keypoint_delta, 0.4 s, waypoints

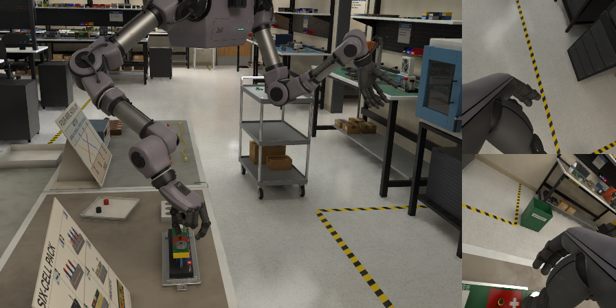R -96 545 1139, -1 100 -1, 96 1 -29, 41, tips 15 19 125, 23 75 126, 5 74 125, -11 40 66, -27 38 60. L 564 284 1737, 65 58 -49, 3 -66 -75, 96, tips 15 12 123, 26 -105 124, 5 -106 125, -16 -106 122, -40 -102 103. Base. Camera 672, 1 29 96, 100 -2 0

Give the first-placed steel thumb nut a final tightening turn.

R549493538510501462497499540t500500500i500500500m500500500r500500500l500500500 L500500500t500500500 B500500500
